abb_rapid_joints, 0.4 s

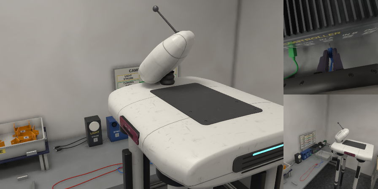R joints 69 83 -82 54 88 -66 -18, 839 -455 59, 47 0 -88, 1 -100 1, 11. Torso joints 605. Base. Camera -586 420 838, 87 -37 -32, -40 -92 -3
MoveAbsJ [69.4,83.3,-82.0,54.2,87.9,-65.8,-18.2], vmax, fine, tool0;
g_MoveTo 11.5;
Set_torso [604.6];
Set_base [0.0,0.0,0.0];

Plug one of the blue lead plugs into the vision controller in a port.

MoveAbsJ [68.7,83.2,-81.9,53.4,87.8,-65.6,-18.3], vmax, fine, tool0;
g_MoveTo 0.0;
